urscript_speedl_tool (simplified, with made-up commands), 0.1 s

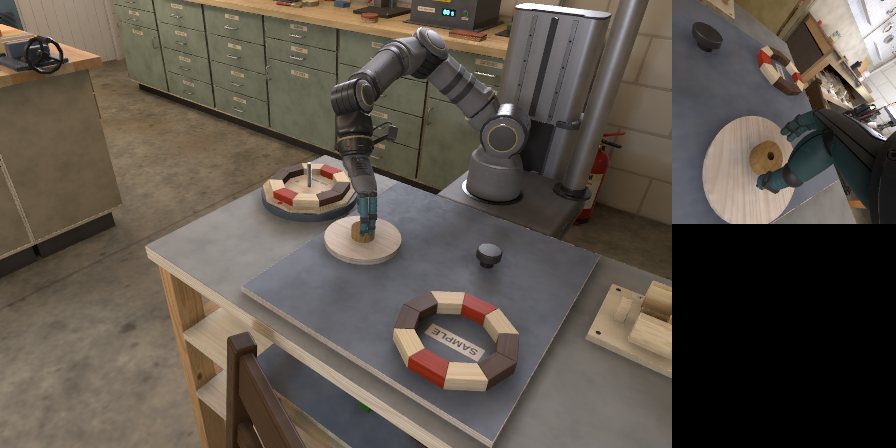R 59 472 740, 0 100 0, 11 0 -99, 61, tips 12 2 105, 18 76 105, 3 76 105. Base. Camera 535, 1 55 84, 100 -1 0

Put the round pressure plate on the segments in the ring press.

speedl(in_tool([-0.004, -0.001, -0.006, 0.00, 0.00, 0.00]), a=5)
rq_move(61)
set_thumb([0.000, 0.000, 0.000])
set_index([0.000, 0.000, 0.000])
set_middle([0.000, 0.000, 0.000])
set_base([0.000, 0.000, 0.00])
